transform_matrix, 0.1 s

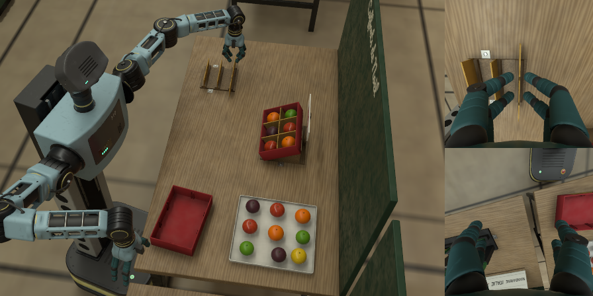R 387 -350 239, 0 0 -100, 0 100 0, 112, tips 19 -66 131, 19 66 131, -19 66 131, -19 -66 131. L 287 735 105, 0 0 -100, 97 26 0, 15, tips 19 16 131, 19 -16 131, -19 -16 131, -19 15 131. Base. Camera 859 -834 1581, -23 57 -79, 92 38 1
right matrix: -1.000 0.002 -0.001 0.387 0.002 1.000 0.000 -0.350 0.001 0.000 -1.000 0.239; gripper: 0.112; thumb: 0.019 -0.066 0.131; index: 0.019 0.066 0.131; middle: -0.019 0.066 0.131; ring: -0.019 -0.066 0.131
left matrix: -0.256 0.967 0.003 0.287 0.967 0.256 -0.003 0.735 -0.004 0.002 -1.000 0.105; gripper: 0.015; thumb: 0.019 0.016 0.131; index: 0.019 -0.016 0.131; middle: -0.019 -0.016 0.131; ring: -0.019 0.015 0.131
base: 0.000 0.000 0.000

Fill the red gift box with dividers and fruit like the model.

right matrix: -1.000 0.002 0.000 0.387 0.002 1.000 0.001 -0.350 0.000 0.001 -1.000 0.239
left matrix: -0.256 0.967 0.003 0.287 0.967 0.256 -0.004 0.735 -0.004 0.002 -1.000 0.105; ring: -0.019 0.016 0.131
